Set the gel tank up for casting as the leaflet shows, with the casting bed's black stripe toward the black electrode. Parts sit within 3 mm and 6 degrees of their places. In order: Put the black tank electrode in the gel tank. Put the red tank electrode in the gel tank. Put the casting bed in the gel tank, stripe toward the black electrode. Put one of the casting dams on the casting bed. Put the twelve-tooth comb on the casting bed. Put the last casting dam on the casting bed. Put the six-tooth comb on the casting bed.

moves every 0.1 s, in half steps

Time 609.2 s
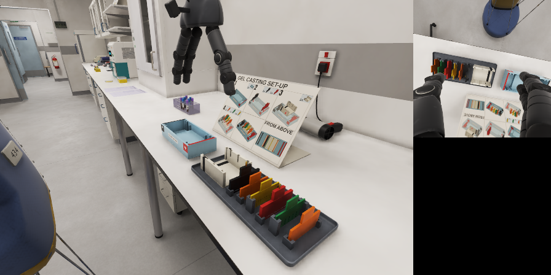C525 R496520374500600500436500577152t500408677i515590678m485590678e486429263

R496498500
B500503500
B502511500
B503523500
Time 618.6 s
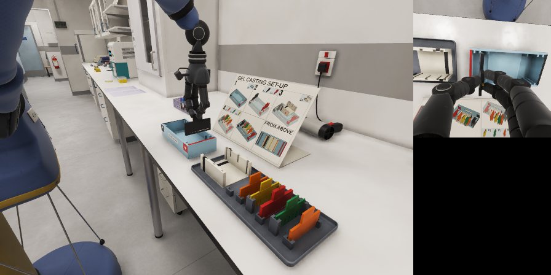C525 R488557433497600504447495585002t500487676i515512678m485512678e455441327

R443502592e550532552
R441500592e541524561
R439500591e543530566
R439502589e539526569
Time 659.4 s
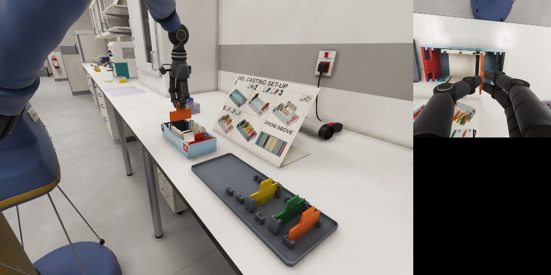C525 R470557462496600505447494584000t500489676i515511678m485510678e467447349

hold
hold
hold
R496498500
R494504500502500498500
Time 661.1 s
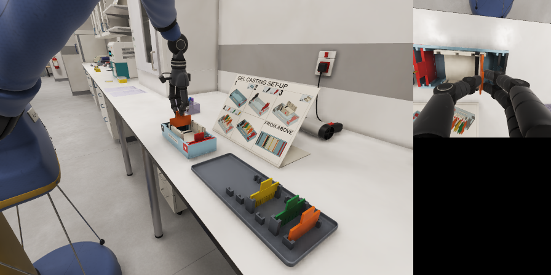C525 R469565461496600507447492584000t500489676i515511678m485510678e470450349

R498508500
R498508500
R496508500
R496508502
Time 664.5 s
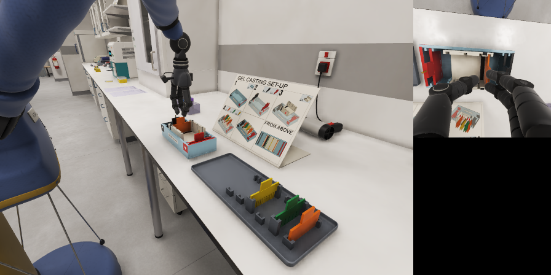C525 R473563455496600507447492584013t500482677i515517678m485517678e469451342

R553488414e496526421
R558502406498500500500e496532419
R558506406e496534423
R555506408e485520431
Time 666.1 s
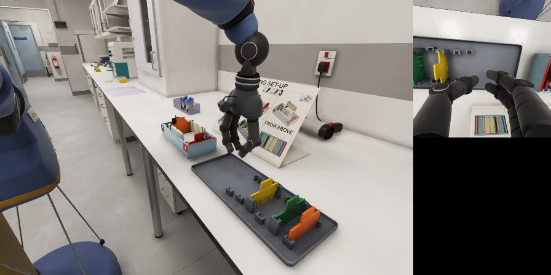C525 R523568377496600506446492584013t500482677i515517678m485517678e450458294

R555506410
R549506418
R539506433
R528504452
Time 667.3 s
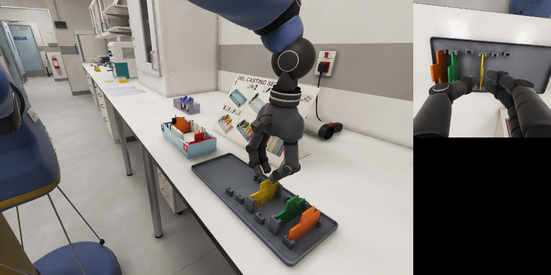C525 R537572355497600505446494584013t500482677i515517678m485517678e450461290

R494516502500502500500t500501500i500499500m500499500
R496520502t500504499i500497499m500497499
R496516500t500503500i500496500m500496500
R496514500t500505500i500495500m500495500
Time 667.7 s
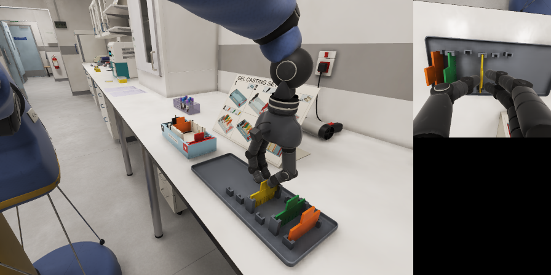C525 R537577355497600505447494585007t500485676i515514678m485514678e451464289

R496510500i500496500m500496500
R498506500t500504500i500495500m500495500
Rt500502500i500495500m500495500
Rt500503499i500498499m500498499
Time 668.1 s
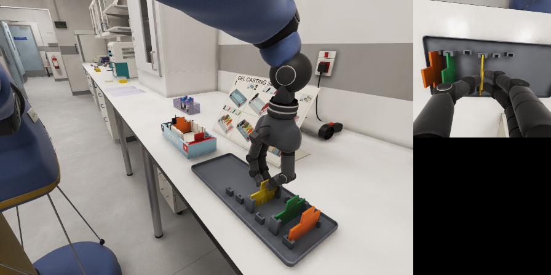C525 R537578355497600505447494585001t500487677i515511679m485511679e451465289

Rt500510496i500493497m500493497
R496494502t500517492i500489494m500489494
R496480502t500519490i500486493m500486493
R498462500i500485494m500485494
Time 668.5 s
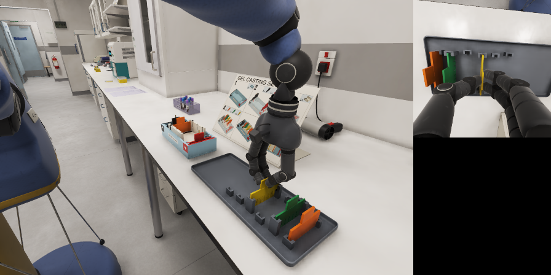C525 R537576355497600505447494585000t500489676i515510678m485510678e451464289

R498442500t500518491
R496430504e482450529
R484434519e479436540
R473446538e485452533
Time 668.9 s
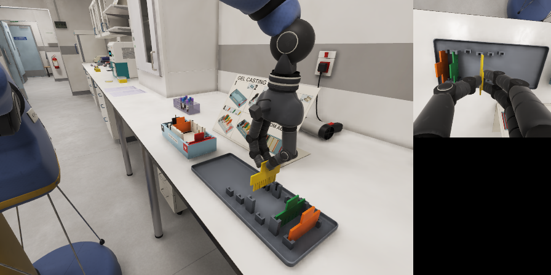C525 R535564357497600505447494585000t500489676i515510678m485510678e446454293

R459460561
R450472578
R443480586
R441484590
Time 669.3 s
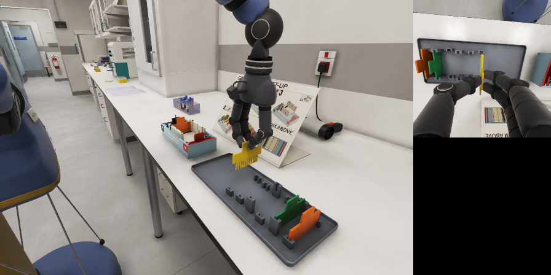C525 R525558374497600504447495585000t500489676i515510678m485510678e445449297

R439484591
R439484591
R439486589
R441486590e520504524
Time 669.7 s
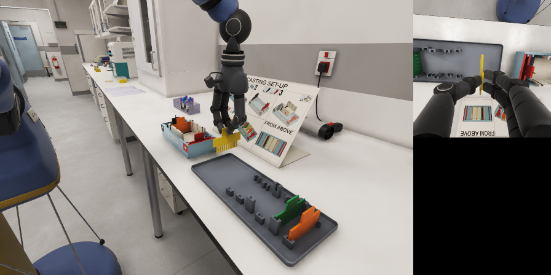C525 R513556393498600504447495585000t500489676i515510678m485510678e446445304

R441484592e522504528
R441486590502498502500
R441484590
R441484590
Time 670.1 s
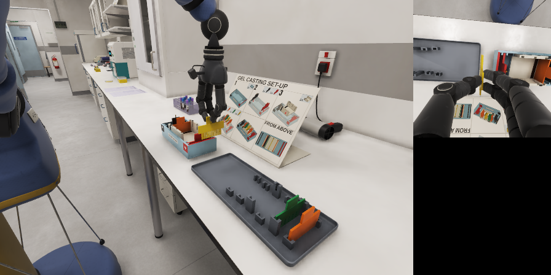C525 R501553412497600504446495584000t500489676i515510678m485510678e449442313

R441486592
R441486590
R441486590504500500500e525502542
R441488590e539520537
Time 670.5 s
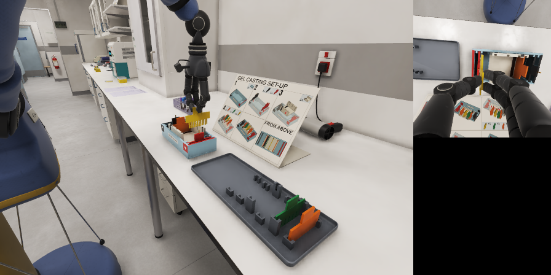C525 R488551431497600504446495584000t500489676i515510678m485510678e451438324

R443498586e547526544
R448512580e538518551
R459530565e539524543
R468544544e550548526
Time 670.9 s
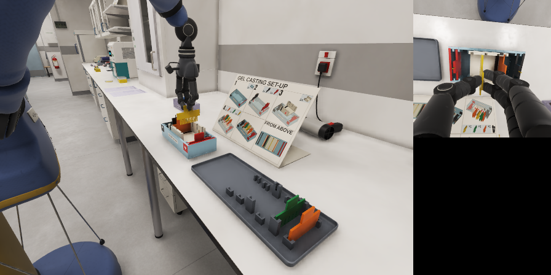C525 R479556447497600504446495584000t500489676i515510678m485510678e459441336

R484542519e546550508
R494532506
R496518502
R494508502
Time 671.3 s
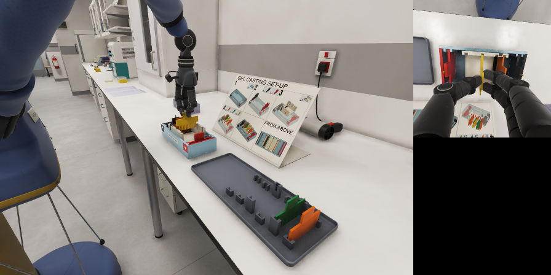C525 R478562448497600505446494584000t500489676i515510678m485510678e465447338

R496502502
R498500500
hold
hold
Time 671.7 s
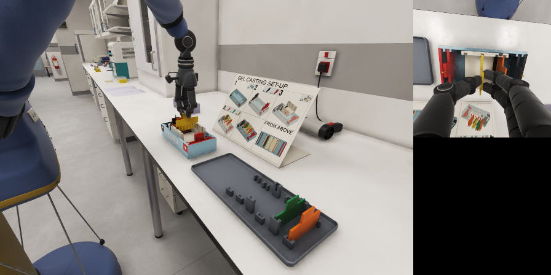C525 R478563448497600505446494584000t500489676i515510678m485510678e465448337

hold
hold
R496500502502500500500
R496504502504500502500
R496508500506500502500
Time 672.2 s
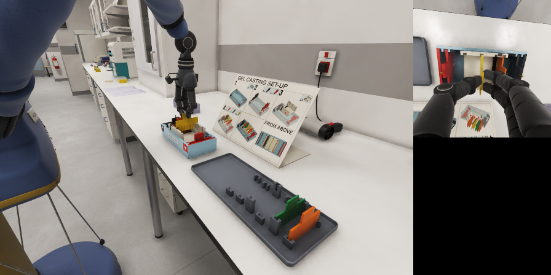C525 R478564448496600507446492584000t500489676i515510678m485510678e466449336

R496508500t500517492i500485493m500485493
R496508500502500500500
R496508500
R498510500
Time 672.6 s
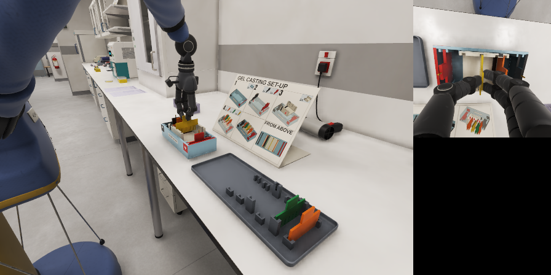C525 R478566448495600509446490584000t500489676i515510678m485510678e467451335

R498508500
R498508500
R496508500
R496508502
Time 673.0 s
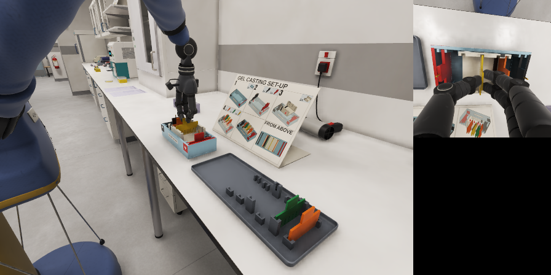C525 R478569448495600509446490584000t500489676i515510678m485510678e468452335

R496506502
R498506500
R498508500
R496508500
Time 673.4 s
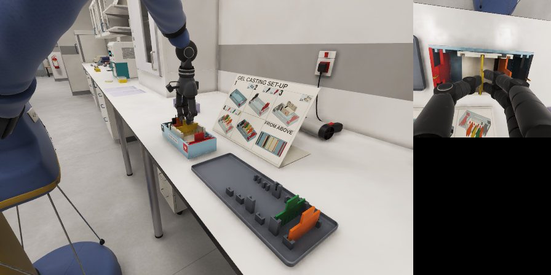C525 R478571448495600509446490584000t500489676i515510678m485510678e468453336

R496508502
R496508502
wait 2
R498498500
hold
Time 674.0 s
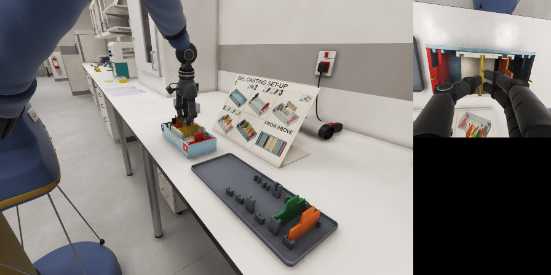C525 R478572448495600509446490584000t500489676i515510678m485510678e469453336

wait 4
R496496500t500509496i500492497m500492497
Rt500501500i500499500m500499500
Rt500499500i500501500m500501500
R498496500t500498500i500503500m500503500
Rt500497499i500504499m500504499
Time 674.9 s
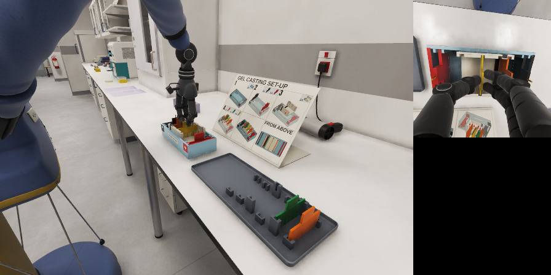C525 R478572448495600509446490584003t500487677i515512678m485512678e469453336

Rt500495500i500505500m500505500
Ri500504500m500504500
R496494502
R498480500
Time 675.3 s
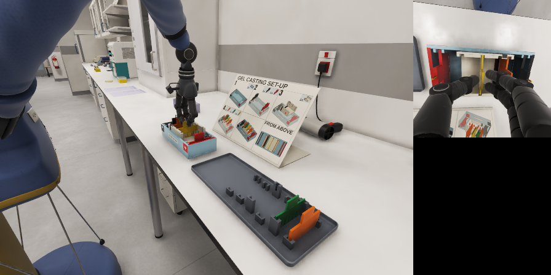C525 R478571448495600509446490584012t500482677i515516678m485516678e469453336

R500464494t500499500i500501500m500501500
R512450479
R523448458
R539462433
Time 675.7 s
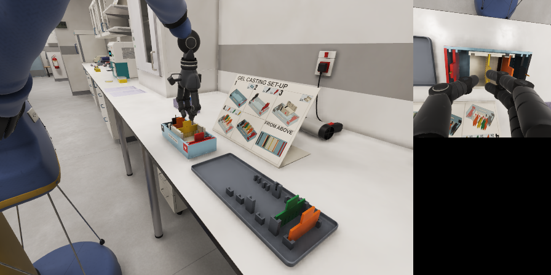C525 R482562442496599509446490584013t500482677i515517678m485517678e465451329

R551482416e490524429
R555498408e494532429
R558504406496500500500e493534433
R555506408e489528441
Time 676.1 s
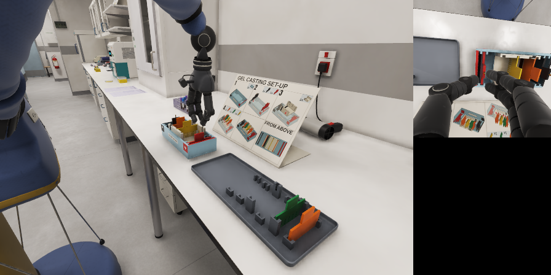C525 R494562422495599509446489584013t500482677i515517678m485517678e462457313

R555508408e476504452
R558506406496502498500e474500454
R556506406e471494460
R558508406496500498500e470492468
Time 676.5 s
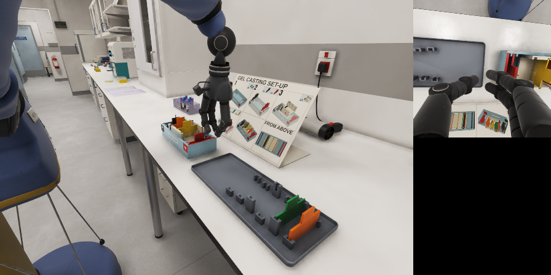C525 R507564402495599509447490584013t500482677i515517678m485517678e457458302

R558506406e476500468
R558506404e482508469
R558506404496500498500e477488482
R558506404e479484488
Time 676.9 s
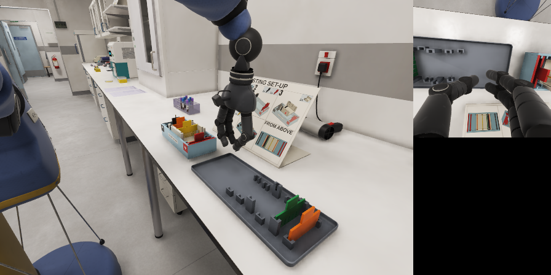C525 R520566382495600508446491584013t500482677i515517678m485517678e451457295

R558504404496502496500
R558506406496502496500
R558508406
R558506404496500498500
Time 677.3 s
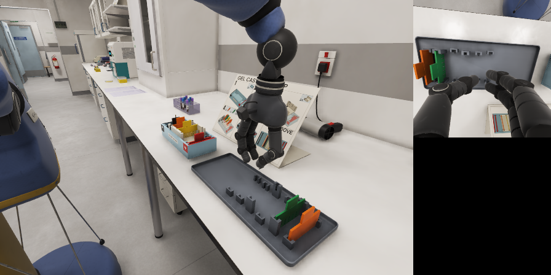C525 R532568362496600507447492584013t500482677i515517678m485517678e448458291

R556506406
R558504406496500498500
R558506406
R553506412
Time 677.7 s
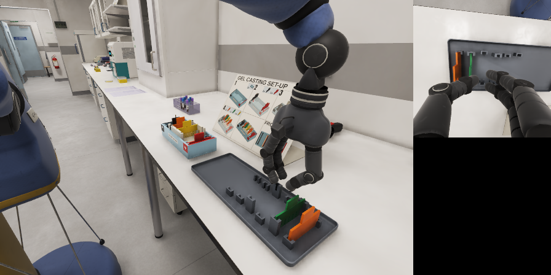C525 R545570342496600507447492584013t500482677i515517678m485517678e449460290

R546506421496500498500
R535504443
R521504462
R510502479
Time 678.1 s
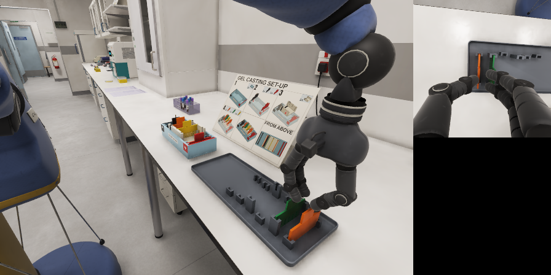C525 R552572331496600506447493584013t500482677i515517678m485517678e451461290

R505500490
R500500496
R498500500
hold
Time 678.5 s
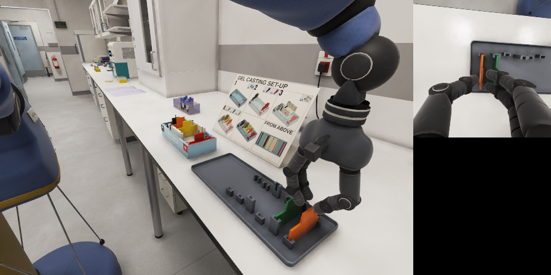C525 R552573330497600505447494584013t500482677i515517678m485517678e451462291

hold
hold
R496506502
R496516502m500499500
R496520502t500504499i500497499m500497499
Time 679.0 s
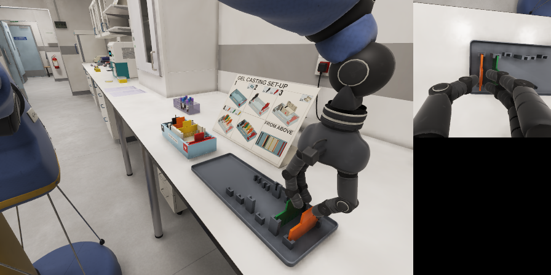C525 R552575330497600505447494585013t500482677i515517678m485517678e451463290

R498516500t500503500i500497500m500496500
R498514500t500505500i500495500m500495500
R496512502m500496500
R496506502t500504500i500495500m500495500
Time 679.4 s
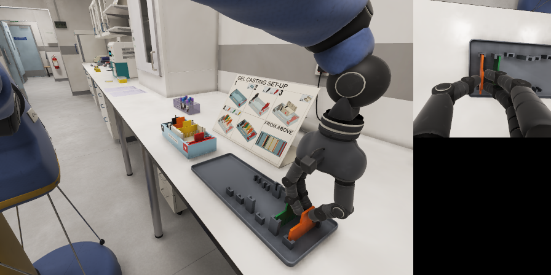C525 R552579330497600505447494584004t500486676i515513678m485512678e452465289

Rt500505500i500495500m500495500
Rt500499500i500499500m500501500
Rt500507497i500495498m500495498
Rt500514493i500490495m500490495
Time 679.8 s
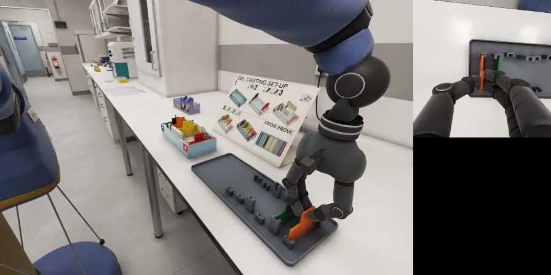C525 R552579330497600505447494584001t500487676i515511678m485511678e452465289

Rt500519490i500486493m500485493
R496494500t500518491
R496480500i500486494
R498460502
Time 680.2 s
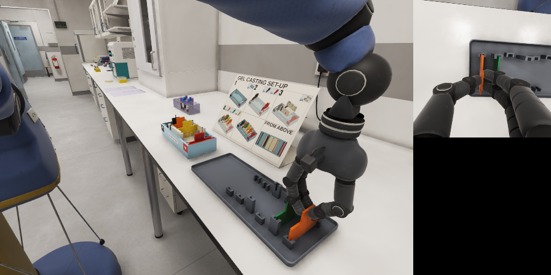C525 R552577330497600505447494584000t500489676i515510677m485510678e452465289

R498436502
R494418506
R484410519e483442541
R473418538e478432548
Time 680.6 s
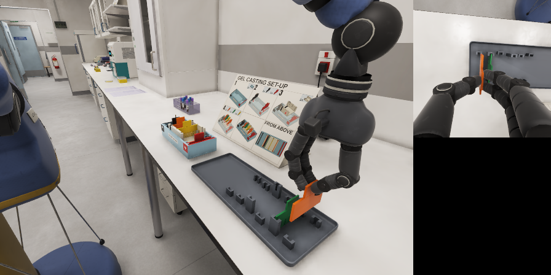C525 R551561333497600505447494584000t500489676i515510677m485510678e448455294

R459436559e481452533
R450458576e487476513
R445480584e494492504
R443490588e498496502
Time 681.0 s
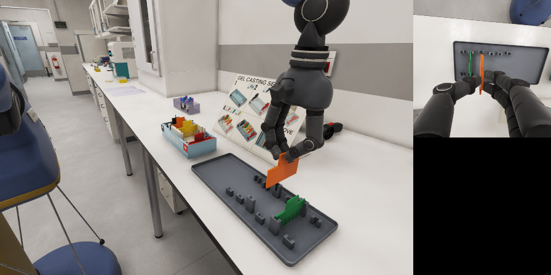C525 R541553349498600504447495585000t500489676i515510677m485510678e443447297

R439494591
R438492593
R439492591
R439494591
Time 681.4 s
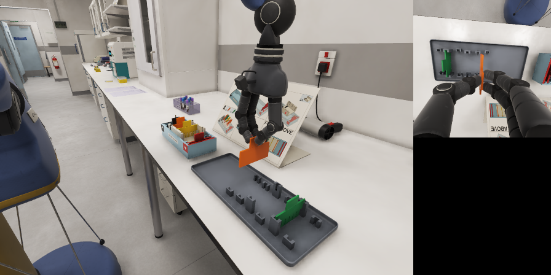C525 R528553368498600504447495585000t500489676i515510677m485510678e442445299

R441496590504500502500
R441496590
R441494592
R439494591e521506520
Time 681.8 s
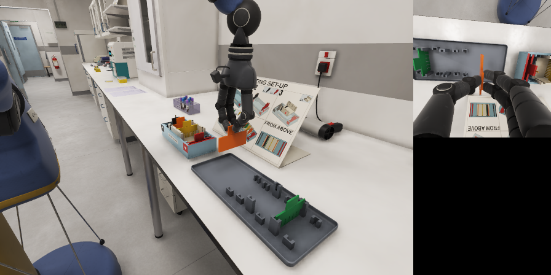C525 R516552388497600505447495584000t500489676i515510677m485510678e443444303

R439494591e524508522
R441494590e522502528
R441494590
R441494592
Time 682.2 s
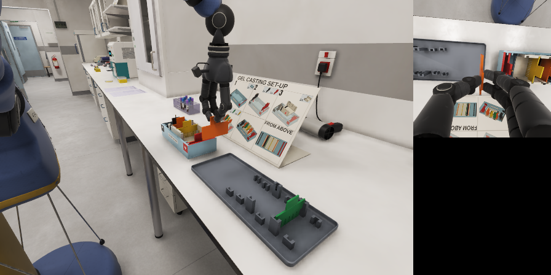C525 R504552407497600504447495584000t500489676i515510677m485510678e447442310

R441494592
R441494590
R439496591e522498546
R443498588e531508545
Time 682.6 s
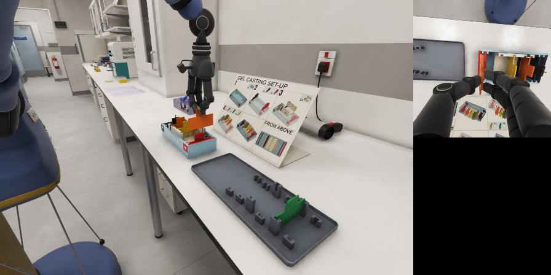C525 R491551426497600504447495585000t500489676i515510677m485510678e450438321

R450506578e537518539
R457514565e546534528
R470518544e541534517
R484520523
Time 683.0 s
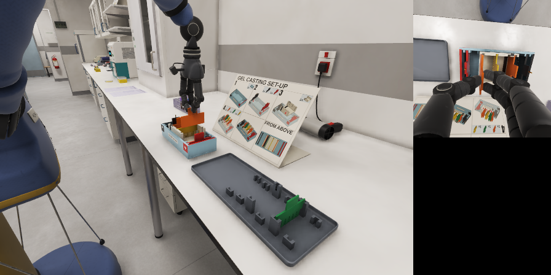C525 R484555438497600505447494584000t500489676i515510677m485510678e457442329

R491514509
R494508504
hold
R498500500
